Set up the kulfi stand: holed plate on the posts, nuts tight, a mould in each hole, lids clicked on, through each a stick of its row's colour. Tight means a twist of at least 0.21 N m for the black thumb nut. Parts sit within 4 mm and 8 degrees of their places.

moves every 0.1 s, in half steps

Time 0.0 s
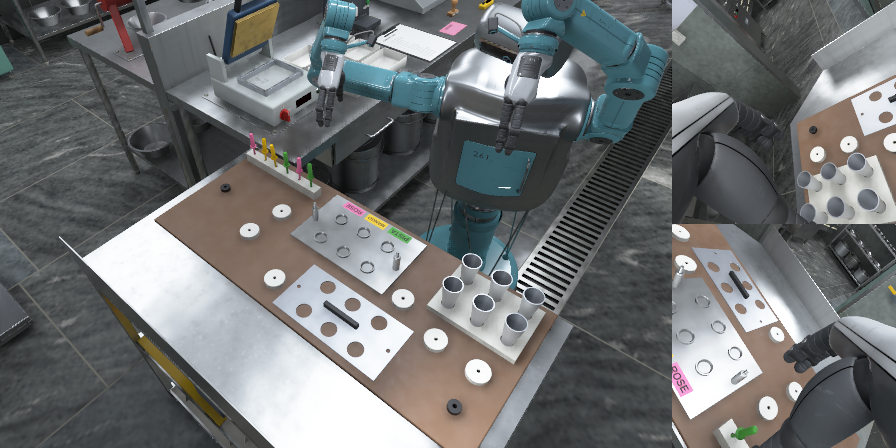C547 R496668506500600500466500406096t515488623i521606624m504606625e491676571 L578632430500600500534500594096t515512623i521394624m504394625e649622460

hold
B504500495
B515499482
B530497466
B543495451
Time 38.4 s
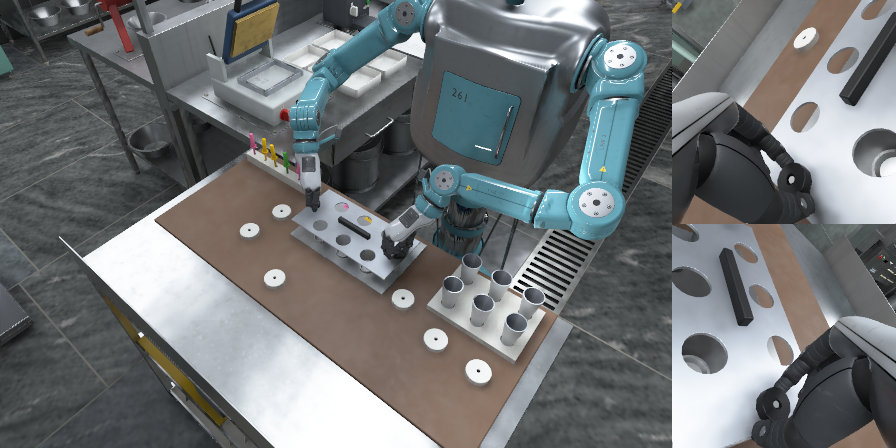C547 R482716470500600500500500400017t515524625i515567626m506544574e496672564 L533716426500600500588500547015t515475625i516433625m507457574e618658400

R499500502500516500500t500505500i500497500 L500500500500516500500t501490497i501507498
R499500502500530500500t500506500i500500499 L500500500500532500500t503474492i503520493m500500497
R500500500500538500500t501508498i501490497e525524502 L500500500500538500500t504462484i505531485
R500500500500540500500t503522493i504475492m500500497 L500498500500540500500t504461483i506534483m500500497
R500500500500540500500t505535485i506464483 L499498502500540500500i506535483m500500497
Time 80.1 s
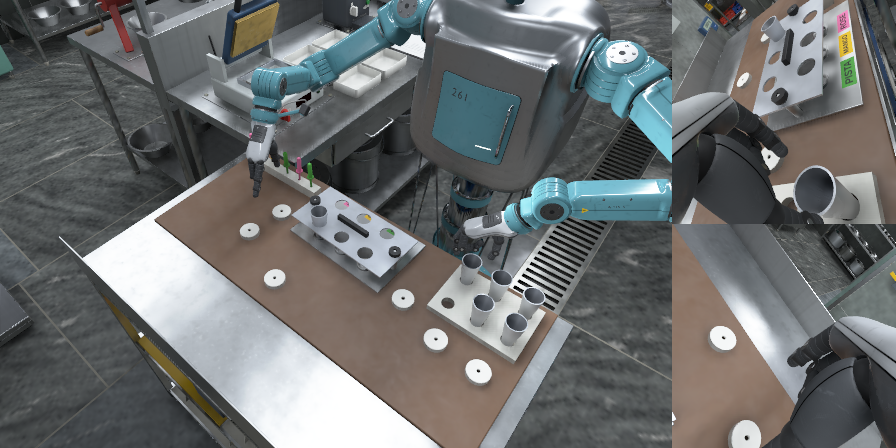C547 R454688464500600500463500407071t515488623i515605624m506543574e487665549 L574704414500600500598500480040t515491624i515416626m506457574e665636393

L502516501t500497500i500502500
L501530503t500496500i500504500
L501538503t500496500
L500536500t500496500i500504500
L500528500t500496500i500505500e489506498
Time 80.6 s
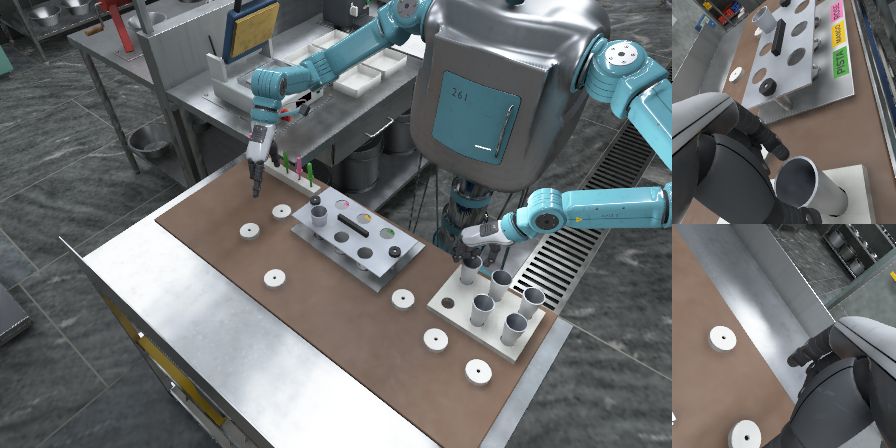C547 R454688464500600500463500407071t515488623i515605624m506543574e487665549 L574712414500600500598500480032t515486624i515421626m506457574e664640393

L500518500i500505500
Lt501496500i500506500
Lt501496500i500506500
Lt500496500i500506500
L500496500t499500500i500503500
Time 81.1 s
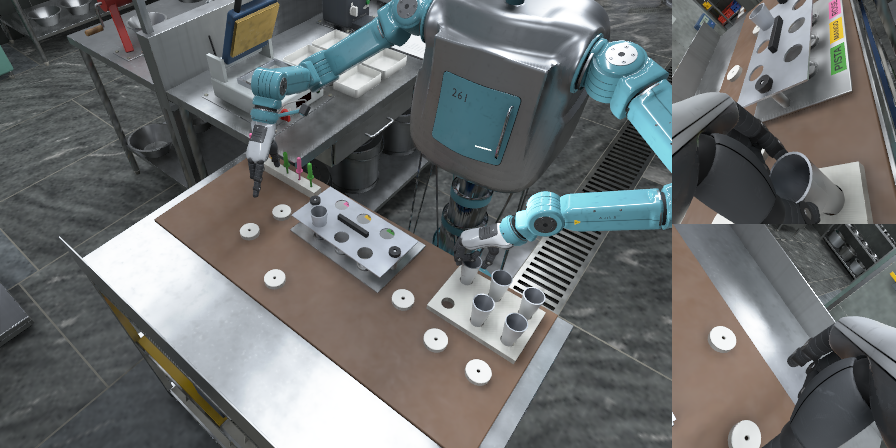C547 R454688464500600500463500407071t515488623i515605624m506543574e486665549 L574714414500600500598500480025t515483625i515428626m506457574e663640393

L500472500499500497500t500496499i500505499
L496446502t501491499i501509498m500500497
L477428516500502500500t501487498i501512497
L455428535500504500500m500500497
L431450553500506500500t501487498i501512498m500500497
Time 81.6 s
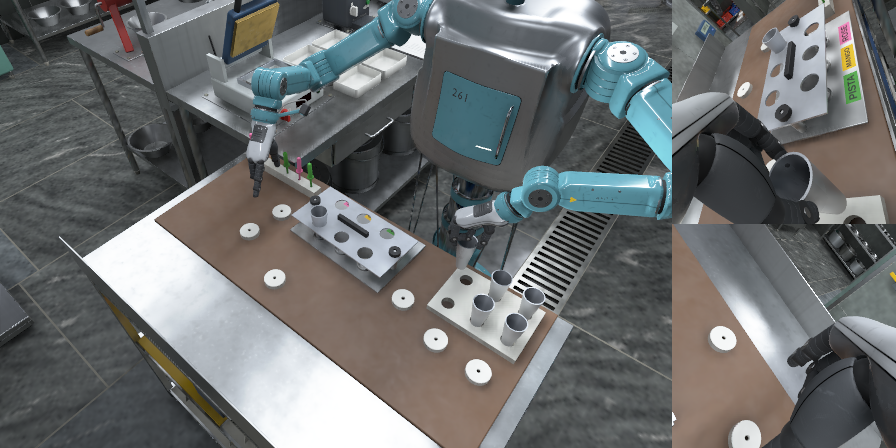C547 R454688464500600500463500407071t515488623i515605624m506543574e486665549 L568699419500600500598500478023t515482624i515430625m506457571e660636391

L417474563m500500497
L412486567500504500500m500500497e389516490
L411490568500504500500e386512498
L413490569500504500500m500500497
L411488568
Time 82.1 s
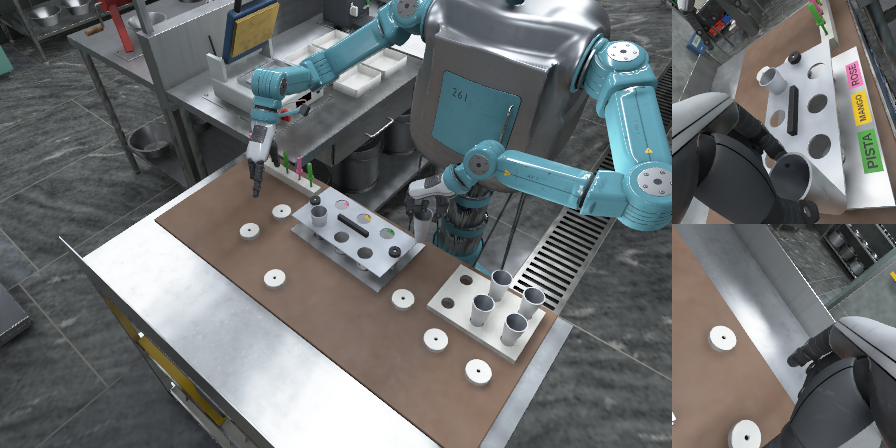C547 R454688464500600500463500407071t515488623i515605624m506543574e487665549 L544695437501600500597499475023t515481624i515429626m506457566e630639390

L411488568501504503500t500487498m500500497
L411488568501504503500
L414490568499504502500e397500542
L412488566499504502500i502513497m500499498e400494549
L412488566e407494556
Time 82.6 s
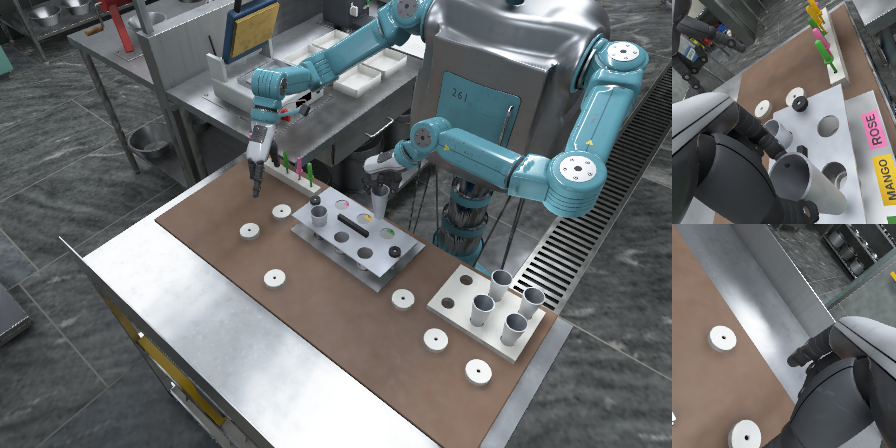C547 R454688464500600500463500407071t515488623i515605624m506543574e486665549 L520692455501600500596499472023t515481624i515429626m506456563e602641400

L411490568502504501500e412496564
L411492568
L417496563499504502500
L440516547499504502500
L466534525
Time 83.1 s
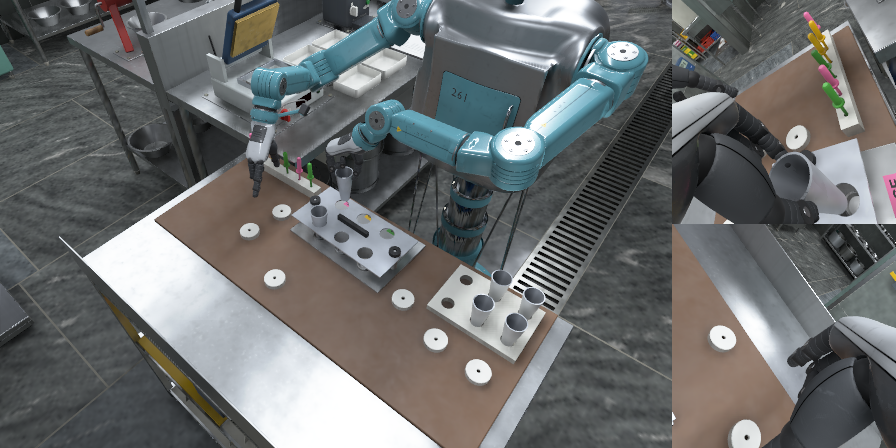C547 R454688464500600500463500407071t515488623i515605624m506543574e486665549 L501693471502600500595498469023t515481624i515429626m506456563e582640418

L486530507501502503500
hold
L500502500
hold
hold
hold
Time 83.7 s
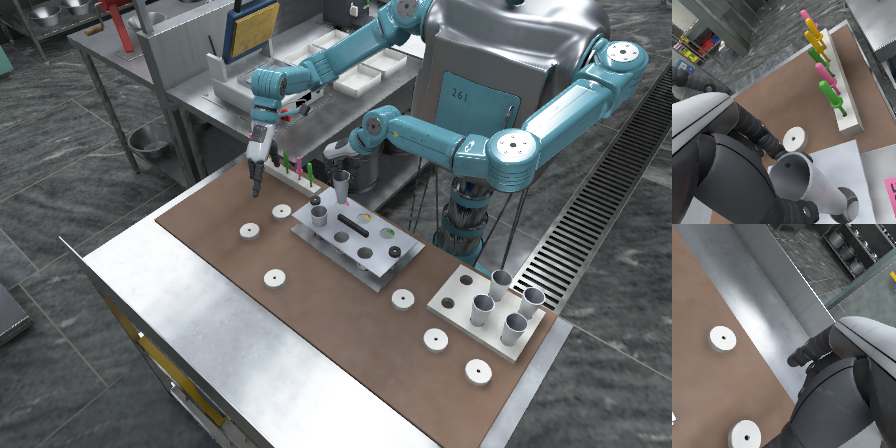C547 R454688464500600500463500407071t515488623i515605624m506543574e486665549 L500696471500600500595500468023t515481624i515429626m506456563e581643420

L500506500502500501500
L498516499
L499530497
L500542500
L500552500
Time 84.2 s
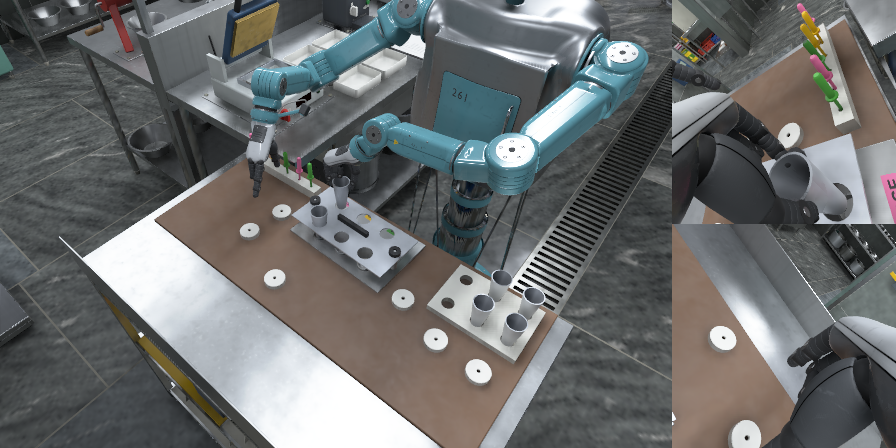C547 R454688464500600500463500407071t515488623i515605624m506543574e486665549 L500702471500600501595500468023t515481624i515429626m506456563e581646421

L500552500e509542516
L500544500e510540514
L502532501e506524509
L500516500
hold
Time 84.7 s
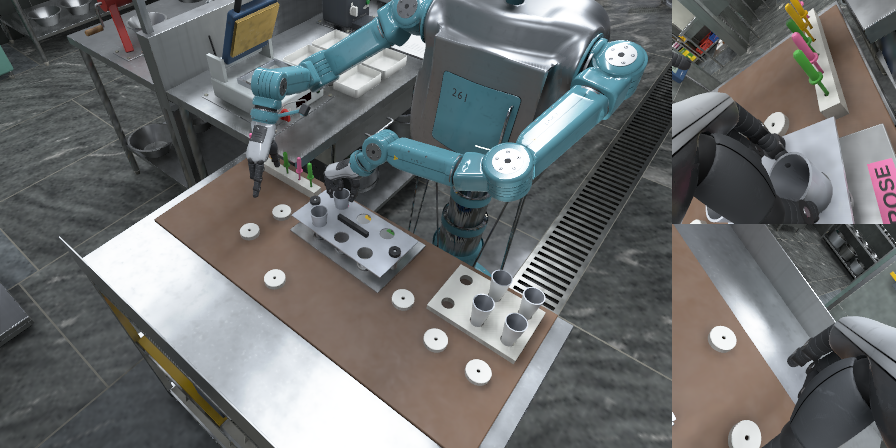C547 R454688464500600500463500407071t515488623i515605624m506543574e487665549 L500712471500600501595500468023t515481624i515430626m506456563e583653424

hold
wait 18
Lt502488498i501512497m500499500
hold
hold
Lt500492499i501507499
